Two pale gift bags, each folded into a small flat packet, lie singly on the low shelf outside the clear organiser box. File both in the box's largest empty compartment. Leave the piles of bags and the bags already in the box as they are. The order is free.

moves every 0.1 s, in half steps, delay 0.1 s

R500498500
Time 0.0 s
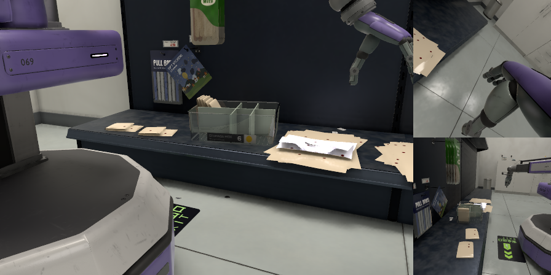C517 R588522420500600500590500456093t515490622i521603619m504605623r487605619l472601598e537470423

Rm500499500
Ri498500500m500485501r500493502l500498501
Ri496500500m500461494r500464501l501481507
Ri495500500m501443477r501442485l504457503
Rm502450466r503441464l509441481
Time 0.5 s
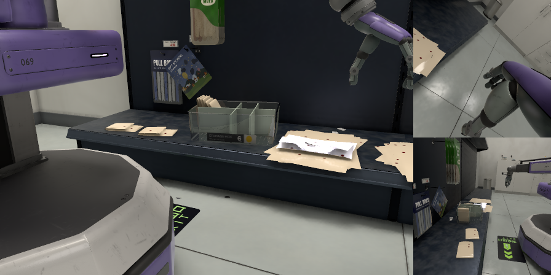C517 R588522420500600500590500456085t515490622i518603619m504576621r487581622l472589604e537470423

Rm502472471r504464462l509453467
Rm501490485r503486473
Rm501498494r501498490l503494489
R497498499r500499495l502499494
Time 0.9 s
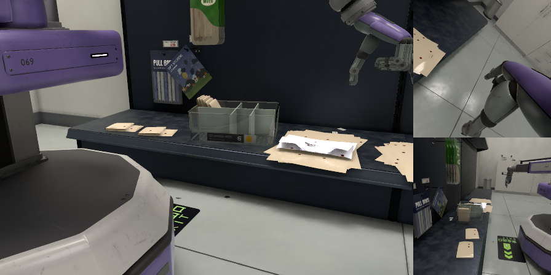C517 R588522420500600500590500456065t515490622i516603619m506537588r491532582l481533574e537470423

R482500517500490500500t500504500i500497501r500499497
R456504545500474500500t500508500i499494502
R434506567500462500500t500510500i499491503
R426508574502458499500t500510500i500490503
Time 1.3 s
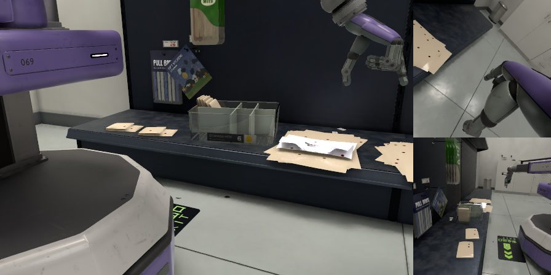C517 R583523425500600500594500465057t515496622i515599620m507537587r491532578l482533570e533471425

R427508576502456499500t500510500i500490502
R427508578500456500500t500511500i500490502
R428508580501456502500t500510500i500489501
R429508577503458501500t500507500i500489501
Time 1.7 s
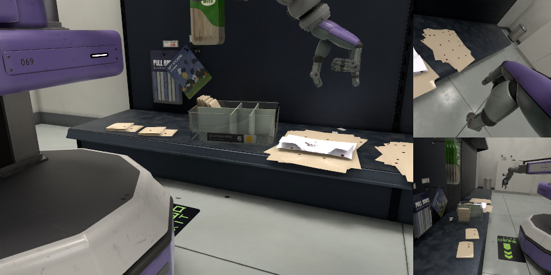C517 R569525440500600499600500493037t515509622i515586623m507537587r491532578l482533570e519472429

R429508577503456501500t500506500i500495500
R428508580503456501500t500505500i500497500
R432508580501456502500t500505500
R432508580501456502500t500505500i500496500
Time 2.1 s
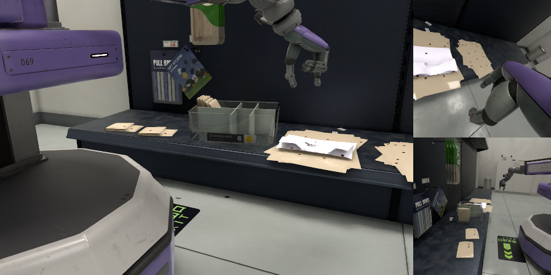C517 R556527455500600499598500521025t515517622i515578623m507537587r491532578l482533570e508474435

R433508582503456501500t500502499i500497500m500499499r500499499
R432508580503456501500t502522494i502477496m500498496r500499496l501499497
R431508581503456501500t500498500i500499500m499500500r500499500l500500501
R429508582501456502500t499497501i499503500r500500501
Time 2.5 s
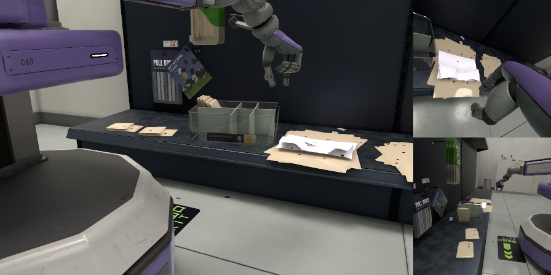C517 R544529470500600499588501548004t516530620i516564622m507535584r491531576l482532569e500475441

R426508580503456501500t499491502i499511501m500501502
R426508580503456501500
R425508578503456501500
R425508578501458502500
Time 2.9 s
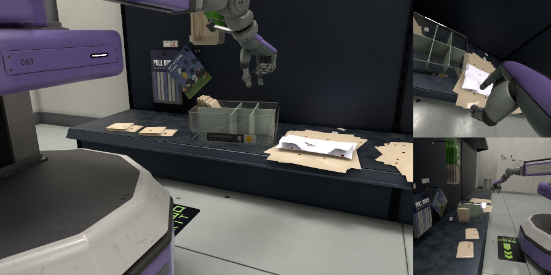C517 R530531486500600499571501571018t515521622i515574623m506537586r491531579l481532571e493476448

R422508575501456502500
R420508576501456502500
R420508574503456501500
R418508575503456501500
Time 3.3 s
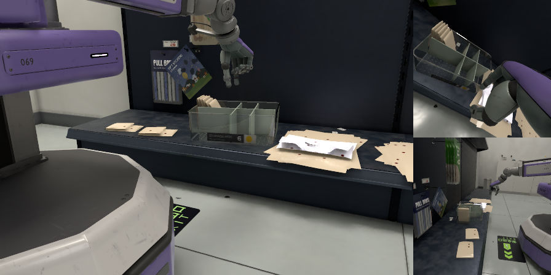C517 R515533500500600498548501587019t515521622i515574623m506537587r491531579l481532571e487478457

R417510573501456502500
R418510570501456502500
R418508570501456502500
R419508572503456501500
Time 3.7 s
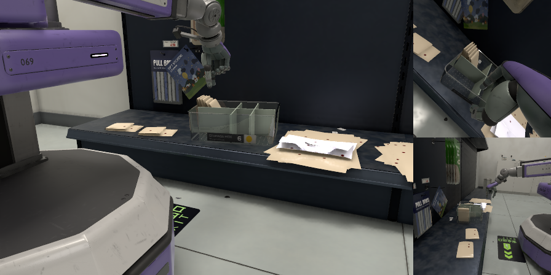C517 R500535514501600498522502598019t515521622i515574623m506537587r491531579l481532571e481479467

R421508572501458502500
R422508573501456502500
R422508573501456502500
R422508575503456501500
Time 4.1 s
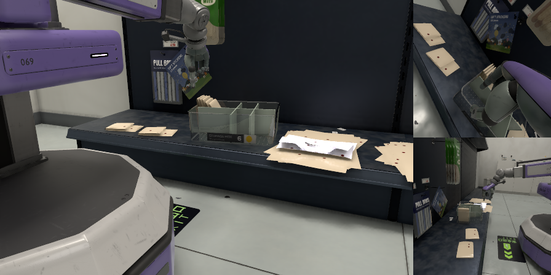C517 R485537528501600498494502600019t515521622i515574623m506537587r491531579l481532571e476481479

R422508575501456502500
R422508575501456502500
R425506577501456502500
R425506577501456502500
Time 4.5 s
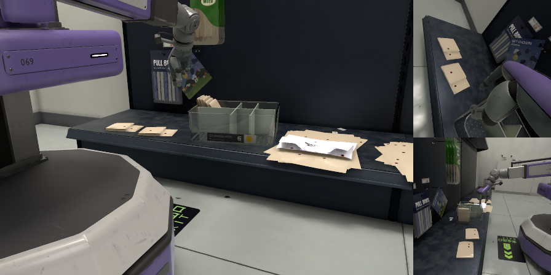C517 R470539542501600498466502594019t515521622i515574623m506537587r491531579l481532571e471483494

R425506577501456502500
R425508577501458502500
R427508576501458502500
R427508576501458502500
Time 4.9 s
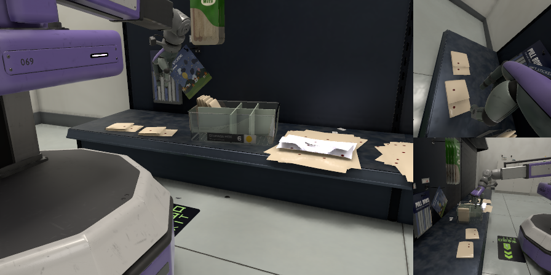C517 R454541558502600498438503578019t515521622i515574623m506537587r491531579l481532571e464485516

R444504557503466501500
R469502532
hold
R500498500
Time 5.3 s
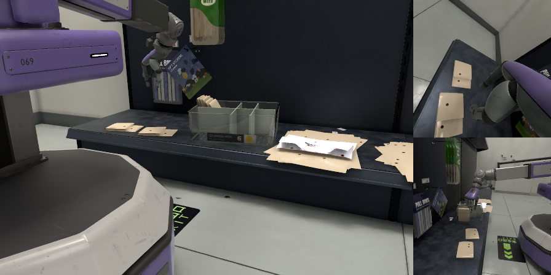C517 R447542566502600499427502568019t515521622i515574623m506537587r491531579l481532571e461487527

hold
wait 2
R501496497
hold
hold
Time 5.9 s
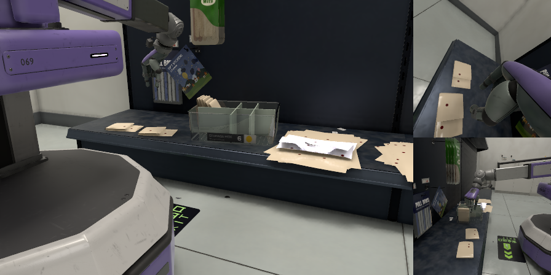C517 R447542566501600499427502568019t515521622i515574623m506537587r491531579l481532571e461486526

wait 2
R500508500e501510504
R500524500e501526504
R500542500e501544504
R501552497e501556504
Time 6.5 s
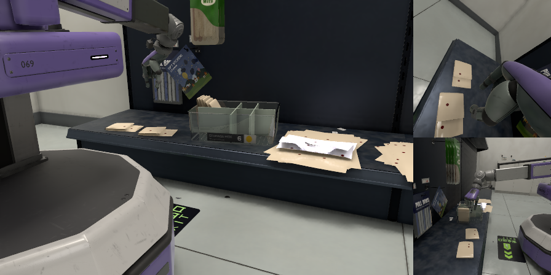C517 R447543566501600499427502568019t515521622i515574623m506537587r491531579l481532571e461488526

R501558497e501560504
R500554500e501556504
R500552500e501554504
R500550500e501552504
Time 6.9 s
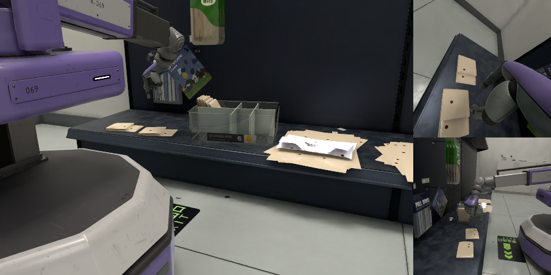C517 R447556566501600499427502568019t515521622i515574623m506537587r491531579l481532571e461502526

R501546497e501548502
R500532500e501538502
R500514500
R500502500
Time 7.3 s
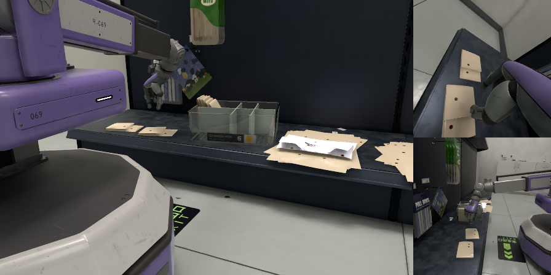C517 R447563566501600499427502568019t515521622i515574623m506537587r491531579l481532571e461508526

hold
hold
hold
hold
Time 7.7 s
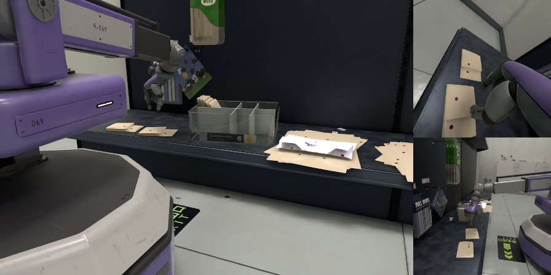C517 R447564566501600499427502568019t515521622i515574623m506537587r491531579l481532571e461509526

R498516501500484500500
R494532502500468500500
R493544504500458500500
R493542504500458500500
R495542504498458501500
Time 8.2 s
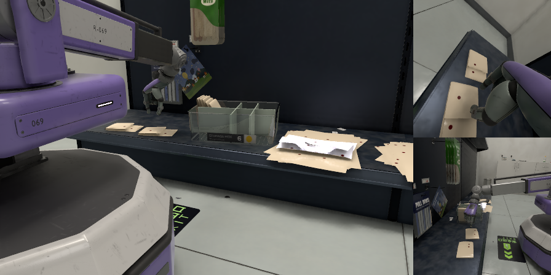C517 R446569566502600499417502556019t515521622i515574623m506537587r491531579l481532571e463513531

R495542504498458501500
R495542504500458500500
R492540503500460500500
R494526502500474500500
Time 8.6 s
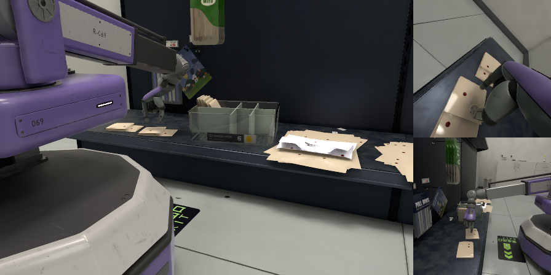C517 R445578567502600500404502527019t515521622i515574623m506537587r491531579l481532571e464523541

hold
R500498500500498500500
R502498499
hold
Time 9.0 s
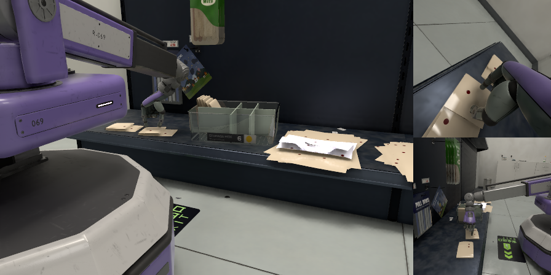C517 R445581567502600499402502519019t515521622i515574623m506537587r491531579l481532571e464524543

R502500499
R501504497
R501510497
R503512497
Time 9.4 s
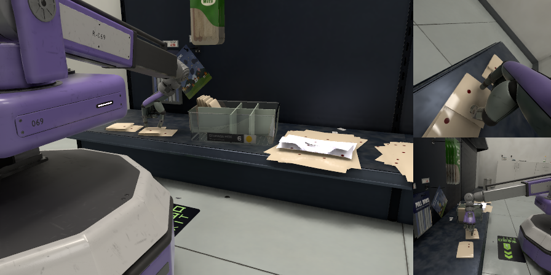C517 R445581567502600499402502519019t515521622i515574623m506537587r491531579l481532571e464524543

R503512497
R503510497
R501510497
R500510500
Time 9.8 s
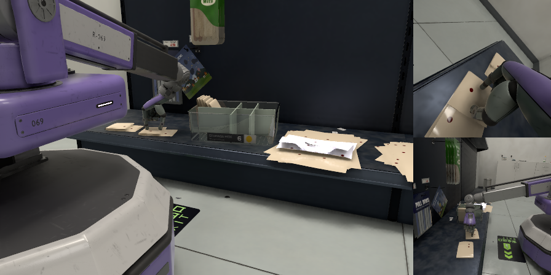C517 R445584567502600499402502519019t515521622i515574623m506537587r491531579l481532571e465526542

R500512500
R500512500
R500496500
R500496500
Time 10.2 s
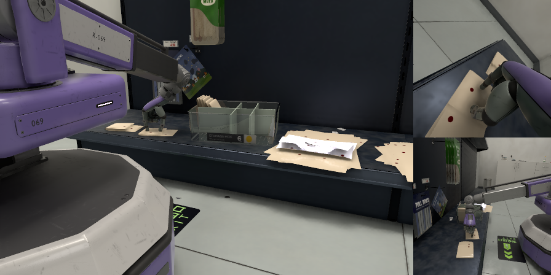C517 R445585567502600499402502519019t515521621i515574623m506537587r491531579l481532571e465528542

Ri499500500
hold
Rt500499501
hold
R501498497
R504498492500492500500
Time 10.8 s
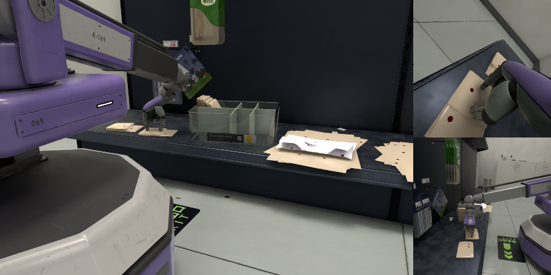C517 R445585567502600499402502519019t515521622i515574623m506536586r491531579l481532571e465527542

R507500485500482500500
R513500476498472501500
R517500469498464501500
R520498466498458501500
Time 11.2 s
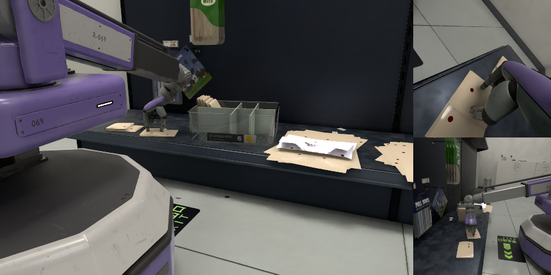C517 R447585564502600499400502507019t515521622i514574623m506536586r491531579l481532571e466528543

R519498464498456501500i501500500
R521500463497456499500
R522500465497456499500
R522500465497456499500t500499500i500501500
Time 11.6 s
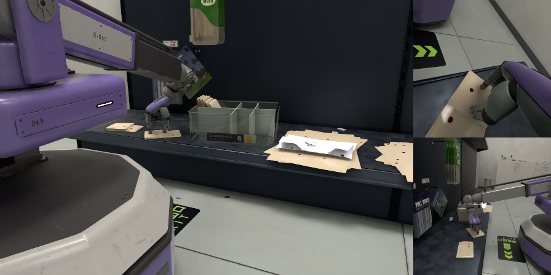C517 R451585557502600499402502479019t515521622i515574623m506536586r491531579l481532571e468528544

R520500466496456499500
R519500464496458499500
R519500464497458499500
R519500464497458499500t501500500
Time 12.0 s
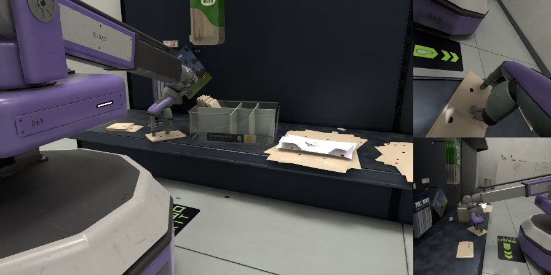C517 R455585550503600498414502449019t515521622i515574623m506536586r491531579l481532571e467528545

R519500464497456497500t501500499
R520500466497456497500
R518500466499458498500
R516498471499464498500
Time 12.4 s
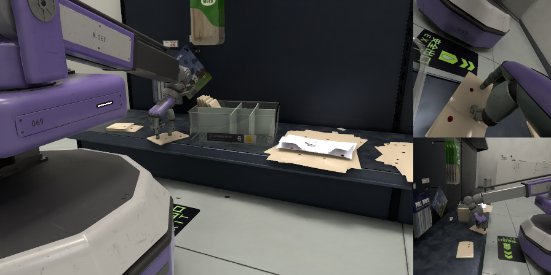C517 R458585544504600498429502429019t515521621i515574623m506536586r491531579l481532571e466528544

R511496477499474498500
R508488487497486499500t500499501i499501500
R504478492499494498500
R498464494506500498500i499500500
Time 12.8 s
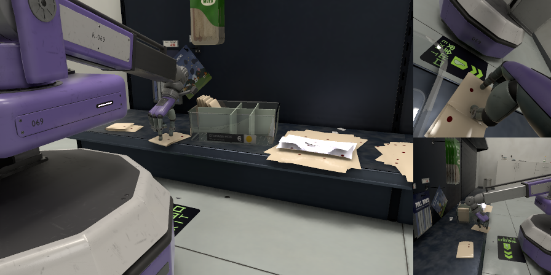C517 R460584540505600498441502419020t515521622i515575623m506536586r491531579l481532571e463527542

R494456489516504497500t500501500i500499500
R492464484526508495500
R488480479533510493500
R485494475537510490500
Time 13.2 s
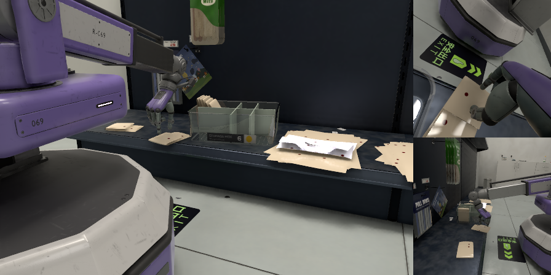C517 R459577538508599510439512422019t515521622i515574623m506536586r491531579l481532571e462519536

R485500474540510488500
R485502474540510488500
R486502473540508488500
R486502473538506487500
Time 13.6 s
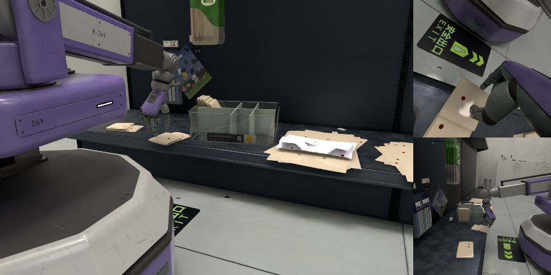C517 R457578534517593533436536432019t515521622i515574623m506536586r491531579l481532571e456515518

R485502474539504484500
R485504474538504483500
R485502475536504481500
R490502482523502488500
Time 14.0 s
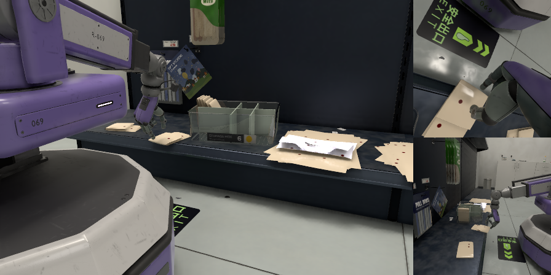C517 R454578531528579554439558446019t515521622i515574623m506536586r491531579l481532571e448514500

hold
hold
hold
R500518500
R500536500500502500500
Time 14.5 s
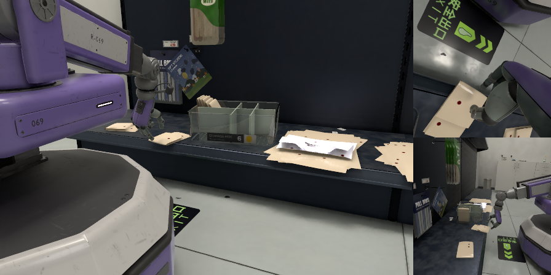C517 R454578529531574560441564451019t515521622i515574623m506536586r491531579l481532571e445515492

R501546504
R504540507
R512526515
R515510520t499501500i500497500
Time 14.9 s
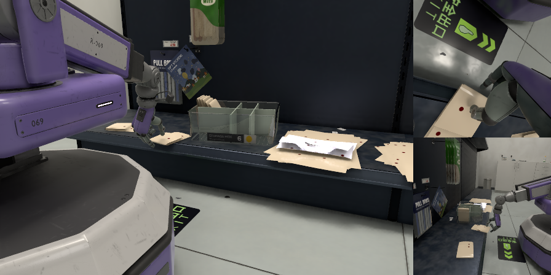C517 R454586530532574559441564451019t515521622i515574623m506536586r491531579l481532571e445521493

R512498515t499505500i500493500
Rt500505500
R501494502t500505500i500494500
Rt500504500i501494499
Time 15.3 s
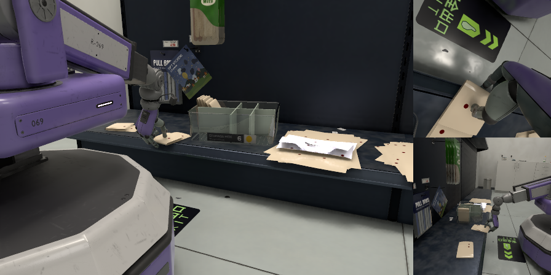C517 R456587533531574559441564451013t515525622i515568623m506536586r491531579l481532571e447523496

R500496500t500504500i501495499
R501496497t500504500
R502494499t500505500i500502501
Rt500505500
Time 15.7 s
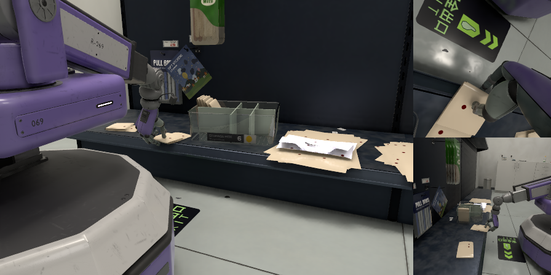C517 R456586533531574559441564451005t515529622i516562622m506536586r491531579l481532571e447522496

Rt500505500
Rt500505500i500497500
Rt500505500i500495499
Rt500505500
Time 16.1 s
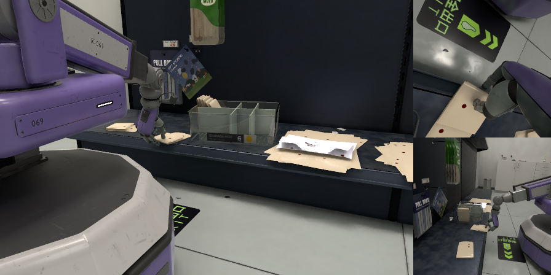C517 R456586533531574559441564451000t515535622i516565623m506536586r491531579l481532571e447522496

Rt500505500i500496500
Rt500505499i500502500
Rt500506499i500502500
Rt500506499i500498499
Ri500499500
